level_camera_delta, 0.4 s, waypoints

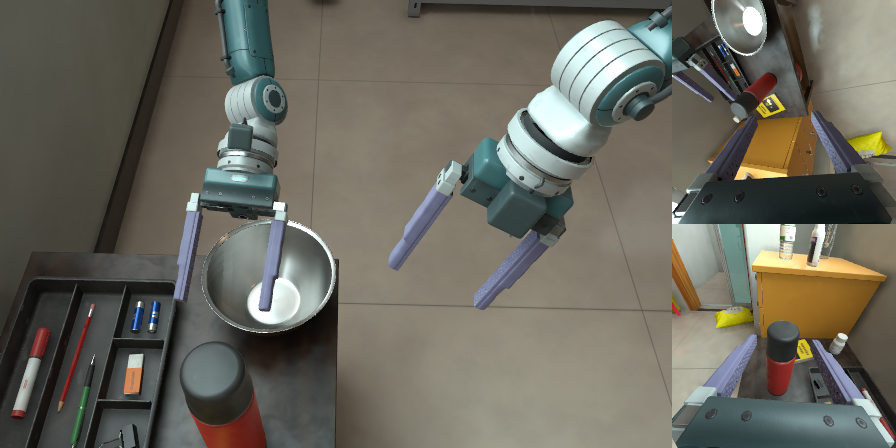R -111 583 337, -11 34 -93, -99 0 12, 80. L 108 492 307, -38 91 -17, 90 33 -27, 80. Camera 876, 1 80 60, 100 -2 0

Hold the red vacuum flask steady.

R500598500500500500500 L500501500500500500500
